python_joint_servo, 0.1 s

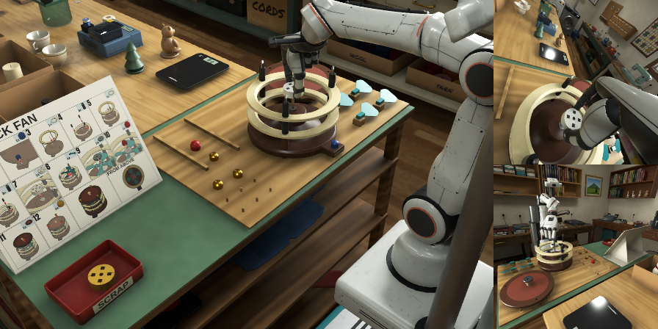R joints 6 -13 112 -38 55 24, 563 -100 165, 3 -2 -100, 84 -55 4, 32, tips 22 29 177, 21 101 178, 9 64 89, -14 61 79, -31 59 73. Torso joints 305. Base. Camera -240 860 883, 56 -54 -62, -71 -70 -3
arm.servo_j([0.103, -0.219, 1.954, -0.666, 0.959, 0.414])
arm.gripper.move(0.032)
arm.move_thumb(0.022, 0.029, 0.177)
arm.move_index(0.021, 0.101, 0.178)
arm.move_middle(0.009, 0.064, 0.089)
arm.move_ring(-0.014, 0.061, 0.079)
arm.move_little(-0.031, 0.059, 0.073)
torso.move(0.305)
base.move(0.000, 0.000, 0.000)

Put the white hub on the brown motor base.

arm.servo_j([0.105, -0.218, 1.962, -0.666, 0.948, 0.421])
arm.gripper.move(0.017)
arm.move_thumb(0.022, 0.039, 0.175)
arm.move_index(0.022, 0.091, 0.176)
arm.move_middle(0.009, 0.063, 0.089)
arm.move_little(-0.030, 0.059, 0.073)
